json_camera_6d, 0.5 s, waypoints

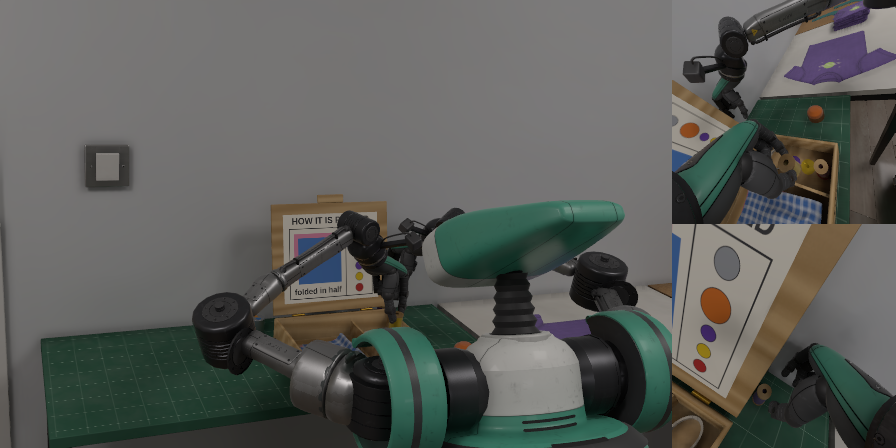R 131 139 1803, -30 92 25, -46 -37 81, 25, tips 15 19 125, 15 75 125, 6 44 74, -10 40 66, -21 39 59. L 120 179 1549, 8 98 17, -48 19 -86, 11, tips 16 -29 124, 16 -66 125, 7 -45 63, -10 -42 57, -22 -42 51. Base. Camera 1502, 8 -96 -28
{"right": {"position": [0.131, 0.139, 1.803], "rotation": [-0.837, -0.124, -0.532, -0.459, -0.369, 0.808], "gripper": 0.025, "thumb": [0.015, 0.019, 0.125], "index": [0.015, 0.075, 0.125], "middle": [0.006, 0.044, 0.074], "ring": [-0.010, 0.040, 0.066], "little": [-0.021, 0.039, 0.059]}, "left": {"position": [0.120, 0.179, 1.549], "rotation": [0.873, 0.016, -0.488, -0.481, 0.190, -0.856], "gripper": 0.011, "thumb": [0.016, -0.029, 0.124], "index": [0.016, -0.066, 0.125], "middle": [0.007, -0.045, 0.063], "ring": [-0.010, -0.042, 0.057], "little": [-0.022, -0.042, 0.051]}, "base": [0.000, 0.000, 0.000]}

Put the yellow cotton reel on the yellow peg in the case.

{"right": {"position": [0.131, 0.139, 1.802], "rotation": [-0.837, -0.124, -0.533, -0.459, -0.369, 0.808], "gripper": 0.025, "thumb": [0.015, 0.019, 0.125], "index": [0.015, 0.074, 0.126], "middle": [0.006, 0.044, 0.074], "ring": [-0.010, 0.041, 0.065], "little": [-0.021, 0.039, 0.059]}, "left": {"position": [0.140, 0.196, 1.561], "rotation": [0.858, -0.001, -0.513, -0.502, 0.206, -0.840], "gripper": 0.000, "thumb": [0.016, -0.043, 0.120], "index": [0.017, -0.052, 0.121], "middle": [0.007, -0.045, 0.063], "ring": [-0.011, -0.042, 0.056], "little": [-0.021, -0.041, 0.052]}, "base": [0.000, 0.000, 0.000]}
